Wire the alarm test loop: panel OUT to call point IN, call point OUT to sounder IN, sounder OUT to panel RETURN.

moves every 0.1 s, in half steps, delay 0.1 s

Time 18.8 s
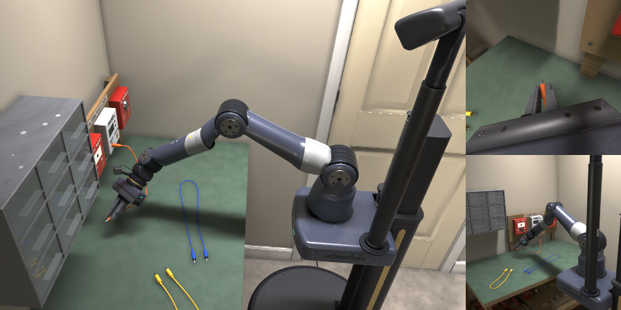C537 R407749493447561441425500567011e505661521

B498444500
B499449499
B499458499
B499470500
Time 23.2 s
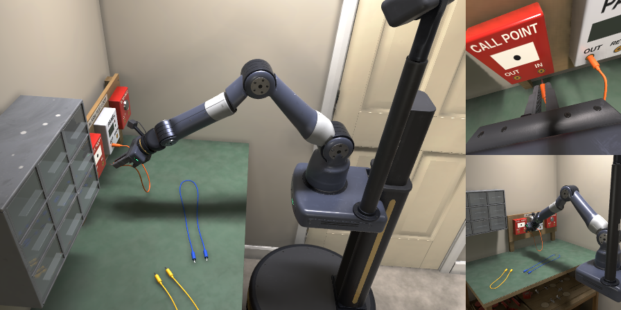C537 R405720523421562504505500600011e521636527

R485496506
R486498504
R488498502
R490498501
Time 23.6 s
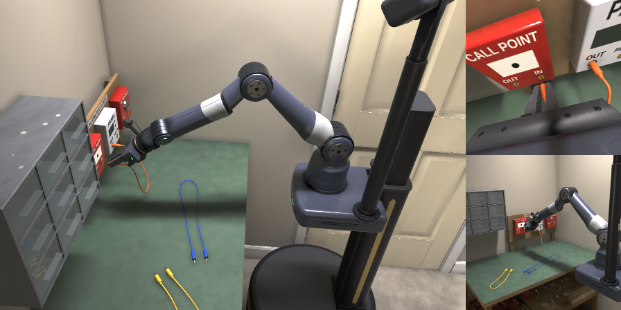C537 R401720523421562504505500600011e519638527

R488496502
R488498502
R484498502
R480500503
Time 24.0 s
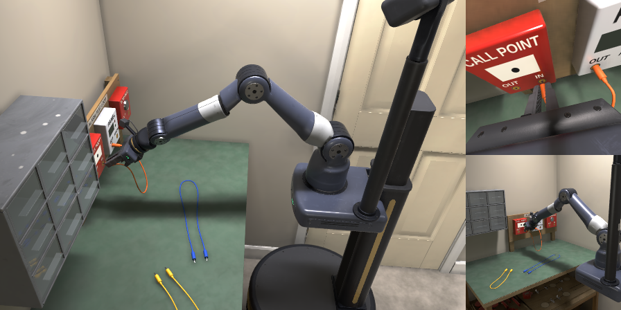C537 R399720523422562504505500600011e518640527

R478502503
R474502504
R476502504
R484502502498500502500
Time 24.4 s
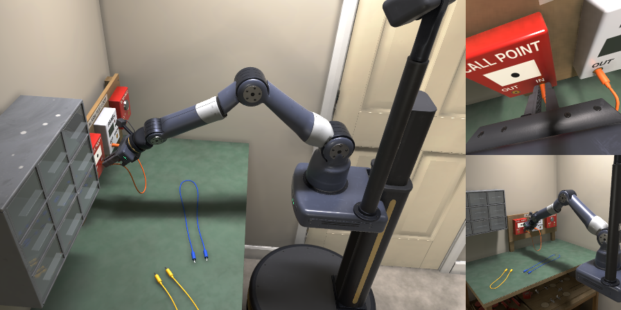C537 R397720524422563504505500600011e517642527

R494498501
R502496502
R504496501
hold
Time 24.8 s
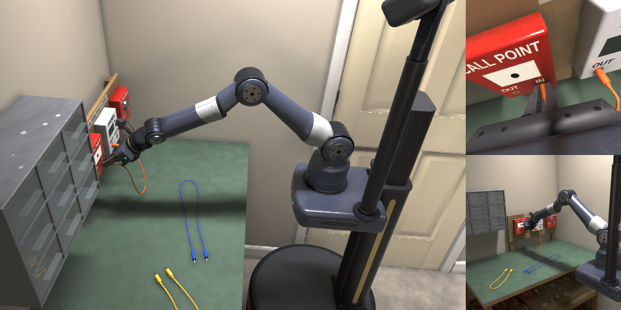C537 R397720524422562503505500600011e517641528

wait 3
R502494502
hold
hold
R525500504502498500500
R548512507504494497500
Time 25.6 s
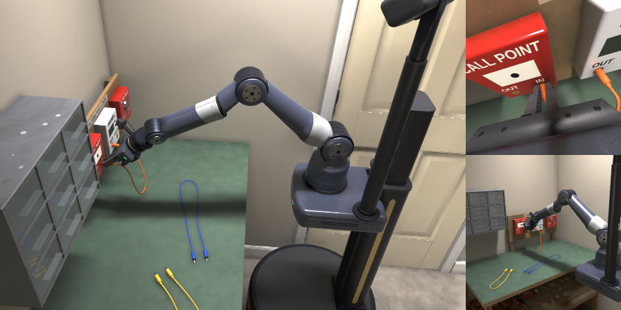C537 R397720524422562503505500600011e518641528

R569536514505490495500
R572560522508486497500
R569572516508480501500
R572578510507476503500
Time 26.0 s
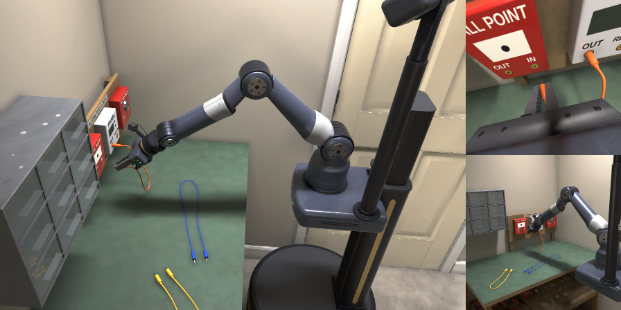C537 R410729527422563499495496600011e521636531

R573576503503474504500
R576574495501474504500
R575568491498476502500
R573564487494478501500
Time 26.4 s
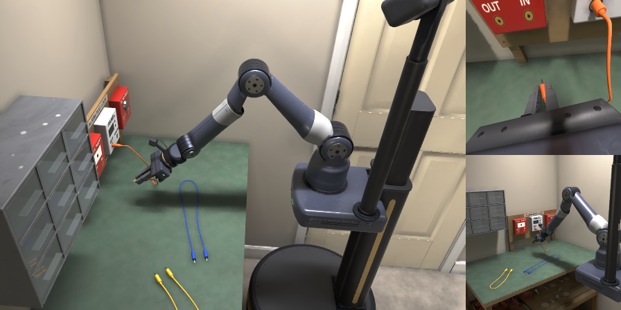C537 R426745527422561486477493597011e519639535

R563560487494480499500
R551556486493484497500
R535548489493490495500
R525542494495494495500
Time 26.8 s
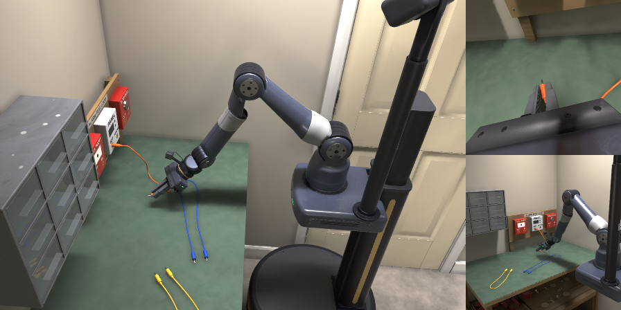C537 R438758524425561473465498593011e515644538

R516534498
R508524499500498498515
R502512500
hold
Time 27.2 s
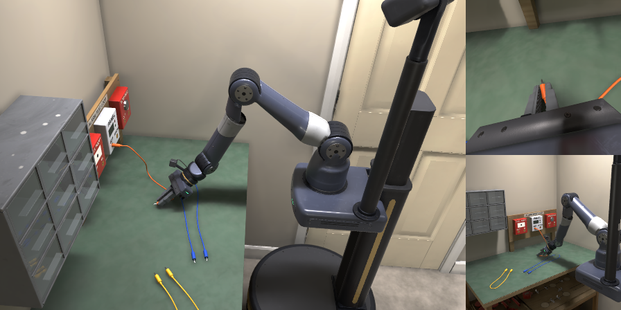C537 R441764523427562470462500593019e513648539

R502498500
R504496501500500500518
R517484506
R532472513
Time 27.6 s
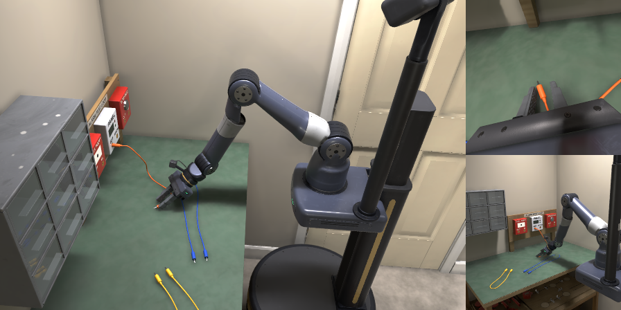C537 R441764523427562470462500593039e513647539

R547460519
R552456523
R545460520
R532472513
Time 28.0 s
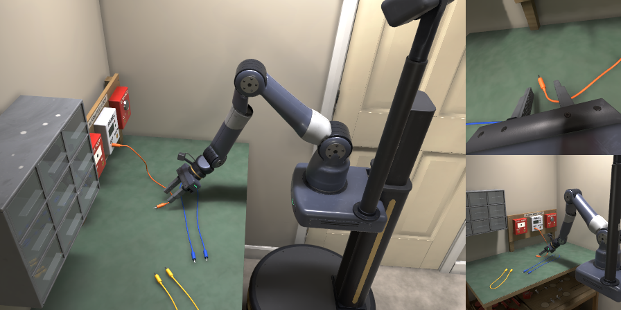C537 R451756527427562470462500593044e520638542

R519486507
hold
hold
R500498500
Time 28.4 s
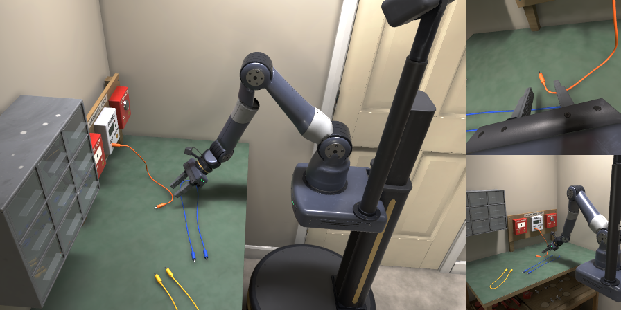C537 R454753528427562470462500593044e522636542

hold
hold
R500500500
hold
R500500500
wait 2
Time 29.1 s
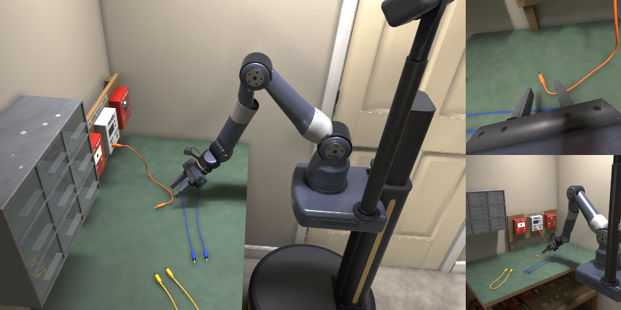C537 R453754528427562470462500593044e521636542

hold
R486508490500500500486
R470520478502500498500
R462532475
R463536479502502498500
R469536484
